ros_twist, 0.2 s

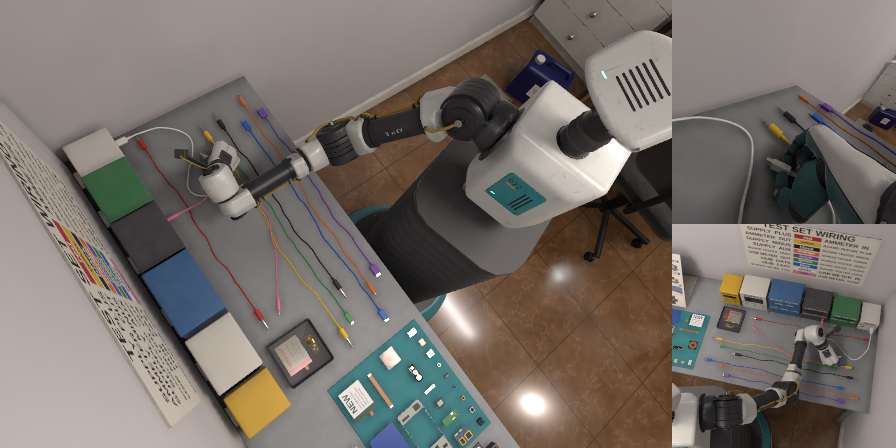R 323 -648 -3, 11 -41 -91, -96 -27 0, 0, tips 18 34 107, 19 53 108, 7 45 62, -10 42 57, -22 41 52. Base. Camera 638 -206 1118, -34 -5 -94, -61 77 18

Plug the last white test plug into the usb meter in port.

twist: {linear: {x: 0.002, y: 0.002, z: -0.002}, angular: {x: 0.00, y: 0.00, z: 0.00}}
gripper: {position: 0.000}
thumb: {thumb_x: -0.005, thumb_y: -0.030, thumb_z: 0.020}
index: {index_x: -0.005, index_y: 0.025, index_z: 0.025}
middle: {middle_x: 0.000, middle_y: 0.000, middle_z: 0.000}
ring: {ring_x: 0.001, ring_y: 0.005, ring_z: -0.010}
little: {little_x: 0.000, little_y: 0.000, little_z: 0.000}
cmd_vel: {linear: {x: 0.000, y: 0.000}, angular: {z: 0.00}}
